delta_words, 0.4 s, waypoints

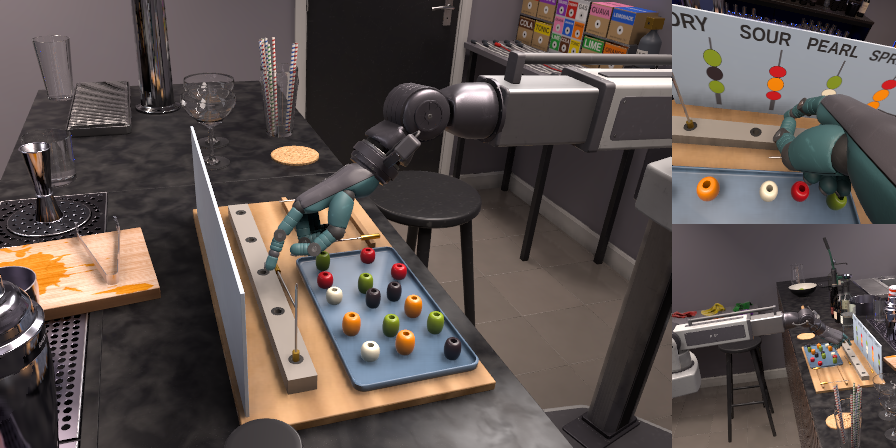R -4 404 646, -1 90 -44, -100 1 5, 0, tips 33 78 94, 29 110 115, 5 29 74, -8 26 69, -19 29 64. Base. Camera 471, 2 47 88, 100 -4 0

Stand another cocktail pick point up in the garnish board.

R left 4 up 5 away 75 tipaway 16 ccw 20 tipright 2t500501500i500500500m500500500r500500500l501500500
